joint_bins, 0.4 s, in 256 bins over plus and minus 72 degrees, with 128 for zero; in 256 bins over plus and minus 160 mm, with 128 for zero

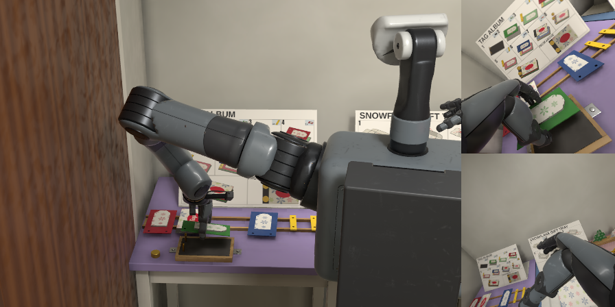R joints 18 45 8 127 -111 69 -113, 490 -92 1213, 12 86 -50, 99 -15 -1, 96, tips 17 -13 122, 29 106 123, 6 107 125, -18 107 121. L joints 66 106 -108 101 -121 13 -128, 446 494 866, 1 3 -100, -98 -21 -1, 64, tips 17 -6 124, 27 -83 125, 6 -91 125, -14 -43 56. Torso joints 700. Base. Camera -1015 39 1787, 88 23 -42, 24 -97 -1

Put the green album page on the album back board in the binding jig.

128 128 128 128 128 128 128 255 128 128 128 128 128 128 128 128 128 128 128 128 121 135 133 140 87 125 167 126 129 125 128 128 131 128 128 130 128 128 128 128 128 128 128 128
